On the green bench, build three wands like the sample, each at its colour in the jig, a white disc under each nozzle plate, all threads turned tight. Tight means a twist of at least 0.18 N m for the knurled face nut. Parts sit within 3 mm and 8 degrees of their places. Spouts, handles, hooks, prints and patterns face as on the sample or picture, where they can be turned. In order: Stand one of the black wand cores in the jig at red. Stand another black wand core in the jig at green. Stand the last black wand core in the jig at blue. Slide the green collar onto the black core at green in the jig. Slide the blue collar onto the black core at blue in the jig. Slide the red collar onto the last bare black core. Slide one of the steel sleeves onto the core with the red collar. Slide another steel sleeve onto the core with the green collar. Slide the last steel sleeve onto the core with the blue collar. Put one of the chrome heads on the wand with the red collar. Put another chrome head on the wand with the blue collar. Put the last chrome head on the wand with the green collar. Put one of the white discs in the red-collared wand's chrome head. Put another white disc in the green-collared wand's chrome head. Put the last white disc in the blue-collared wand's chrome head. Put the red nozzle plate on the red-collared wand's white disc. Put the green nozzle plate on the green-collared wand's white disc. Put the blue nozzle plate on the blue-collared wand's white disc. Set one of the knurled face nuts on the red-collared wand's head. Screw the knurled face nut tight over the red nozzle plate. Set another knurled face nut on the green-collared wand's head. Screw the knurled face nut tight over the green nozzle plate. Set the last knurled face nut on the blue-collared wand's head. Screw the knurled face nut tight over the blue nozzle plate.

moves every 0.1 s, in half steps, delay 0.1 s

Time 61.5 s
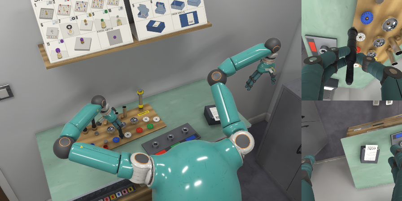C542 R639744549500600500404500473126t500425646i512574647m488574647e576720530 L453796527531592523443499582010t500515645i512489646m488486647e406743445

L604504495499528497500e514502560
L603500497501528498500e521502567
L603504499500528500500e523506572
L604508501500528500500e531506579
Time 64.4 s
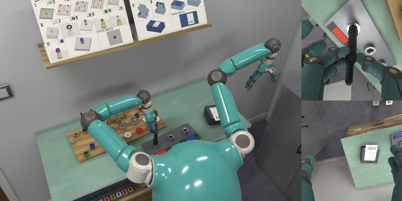C542 R639744549500600500404500473126t500425646i512574647m488574647e576720530 L501804526525596493520502598010t500515645i512489646m488486647e426748487

L502506501500540500500
L500504500500540500500
L500504500500540500500
L502504501500540500500
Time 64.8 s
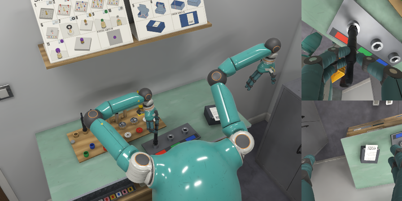C542 R639744549500600500404500473126t500425646i512574647m488574647e576720530 L502805526522597486547502588010t500515645i512489646m488486647e429749490

L502502501500538500500
L502500501500538500500
L502500501500538500500
L502500501500540500500
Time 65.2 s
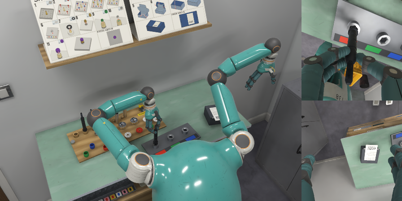C542 R639744549500600500404500473126t500425646i512574647m488574647e576720530 L502805526517597480570503571010t500515645i512489646m488486647e432750494

R500500500 L500500500500490500500
hold
hold
hold
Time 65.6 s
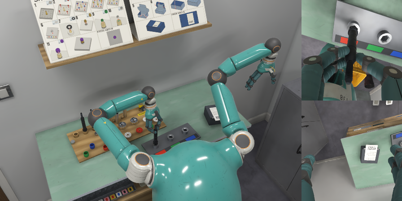C542 R639744549500600500404500473126t500425646i512574647m488574647e576720530 L502805527516597480572503569010t500515645i512488646m488486647e432751494

hold
L500500500500498500500
L500502500500486500500
L500504500500478500500
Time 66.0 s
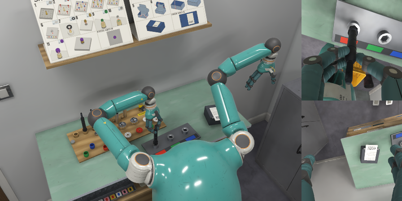C542 R639744549500600500404500473126t500425646i512574647m488574647e576720530 L502805527516597480572503570010t500515645i512488646m488486647e432751494

L499508497498484499500
L500510500
L500510500500498500500
L500510500
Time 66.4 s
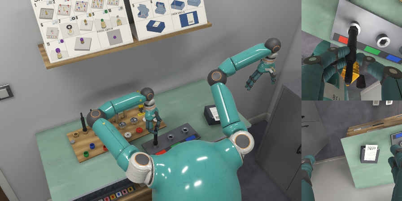C542 R639744549500600500404500473126t500425646i512574647m488574647e576720530 L502807526518596481564503577010t500515645i512488646m488486647e431751493

L500510500
L500510500
L500510500
L501510498
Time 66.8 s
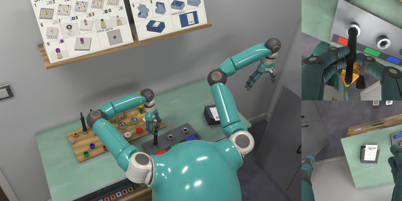C542 R639744549500600500404500473126t500425646i512574647m488574647e576720530 L502808527518597482564503577010t500515645i512489646m488486647e431752493

hold
L500500500
Lm500516493
hold
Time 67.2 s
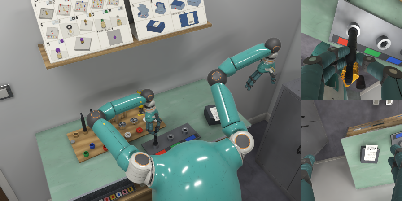C542 R639744549500600500404500473126t500425646i512574647m488574647e576720530 L502809527518597482564503577010t500515645i512489646m488486647e431752493

hold
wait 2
L501500498501502498500t500492497i500505498m500509496
L501500498501504498500t500499500i500501500m500501500
L500498500t500501500i500499500m500499500
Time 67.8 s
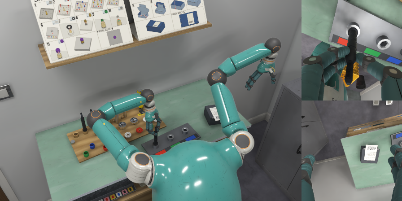C542 R639744549500600500404500473126t500425646i512574647m488574647e576720530 L502809526518597482564502577011t500515645i512489646m488486647e431753493

L500494500t500502500i500497500m500498500
L493472502500498500500t500503500i500496500m500497500
L481448506500494500500t500507500i500490500m500492499
L453436513500484500500t500508500i500490500
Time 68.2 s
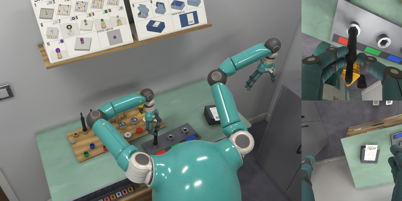C542 R639744549500600500404500473126t500425646i512574647m488574647e576720530 L501806526519596482565502576016t500518645i512486646m488483647e430751493

L425438520498472499500t500505500i500493500m500495499
L406448524499458497500
L400460524499448497500
L396472524499444497500
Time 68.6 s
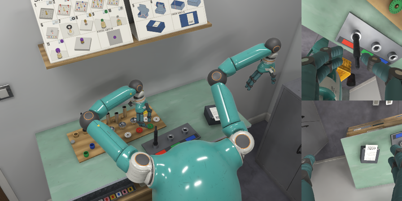C542 R639744549500600500404500473126t500425646i512574647m488574647e576720530 L490794530522596485552502585030t500524645i512477646m488477646e423746484

L395476526499442496500
L395480526499442496500
L395484526501442496500m500501500e475490451
L393488525501440498500e479488452
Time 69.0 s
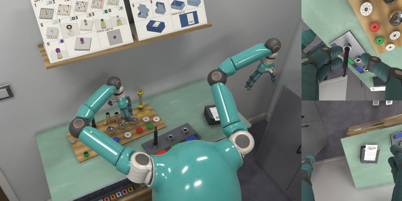C542 R639744549500600500404500473126t500425646i512574647m488574647e576720530 L464788536530595497506502600031t500524645i512477646m488476646e415744472

L391490525501440498500
L393496525501442498500
L395496526503442497500
L395498526503442497500
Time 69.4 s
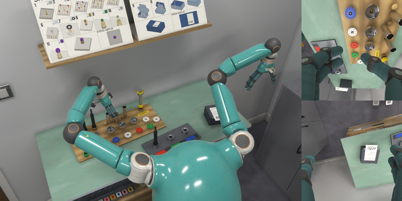C542 R639744549500600500404500473126t500425646i512574647m488574647e576720530 L441785542531594511462502593030t500524645i512477646m488477646e411743463

L393500525503440499500
L395504526503440499500
L395508526504442499500
L395514526504442501500
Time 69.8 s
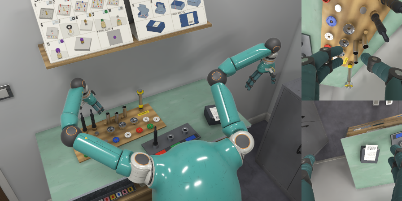C542 R639744549500600500404500473126t500425646i512574647m488574647e576720530 L418785548525593526426502567030t500524645i512477646m488477646e410744460

L400520524504444501500
L419530520502462501500
L443534516502482501500
L471522511
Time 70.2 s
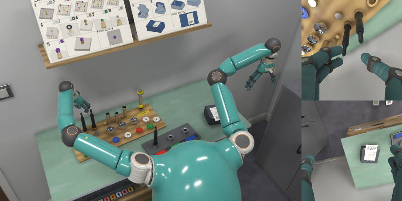C542 R639744549500600500404500473126t500425646i512574647m488574647e576720530 L396790554514593535406501535030t500524645i512477646m488477646e410746462

L490506503
hold
hold
L500500500500498500500
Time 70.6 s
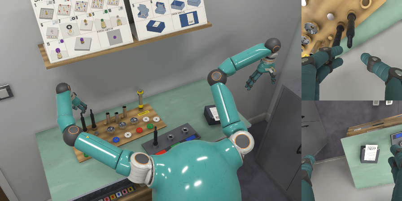C542 R639744549500600500404500473126t500425646i512574647m488574647e576720530 L393792555513592536405501532030t500524645i512477646m488477646e410748464

hold
L501510498t500498500i500501500m500501500
L503528497t500495498i500503499m500503499
L501548496t500498500i500501500m500501500
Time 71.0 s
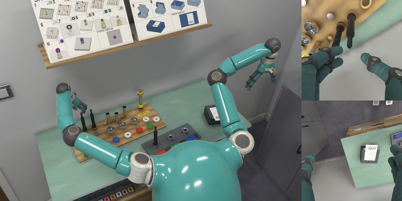C542 R639744549500600500404500473126t500425646i512574647m488574647e576720530 L393793555512592536405500532030t500524645i512477646m488477646e410748464

L501564498t500495499i500504500m500504500
L500564500t500500501i500500501m500500501e496518494
L500554500t500502501e497510501
L500536500e499510497
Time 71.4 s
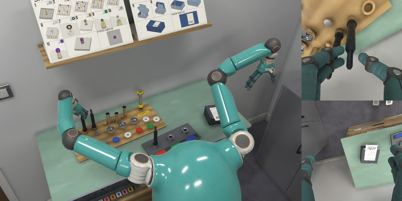C542 R639744549500600500404500473126t500425646i512574647m488574647e576720530 L393804554512592536405500532023t500520645i512480646m488480646e409752462

L502516501m500499500
L500504500
hold
hold
Lt500495500i500505500m500505500
